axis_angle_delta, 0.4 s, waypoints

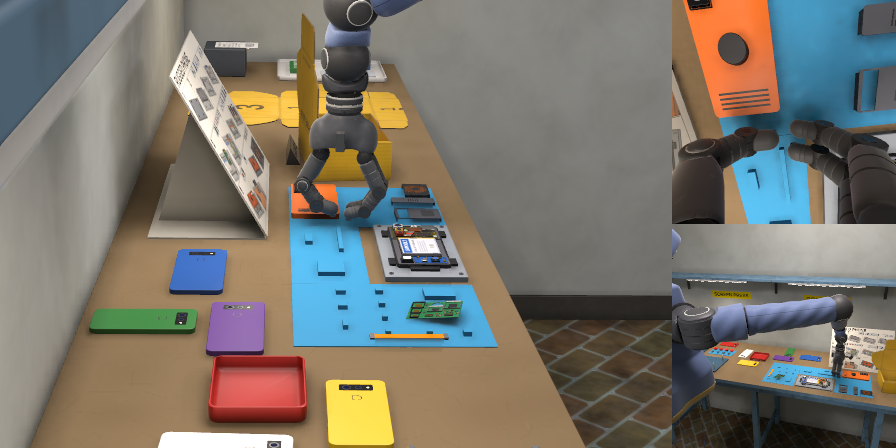R 884 -505 18, 0 0 -100, -100 -10 0, 11, tips 0 -17 159, 15 16 160, -15 16 160. Base. Camera 514 1229 622, 20 -92 -33, -97 -22 3

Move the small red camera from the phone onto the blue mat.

position: -1.2 0.8 2.1; rotation: 0.03 0.04 1.00 1.5; gripper: 1.8; thumb: 0.0 -0.4 0.0; index: 0.0 0.4 0.0; middle: 0.0 0.4 0.0
base: 0.0 0.0 0.0
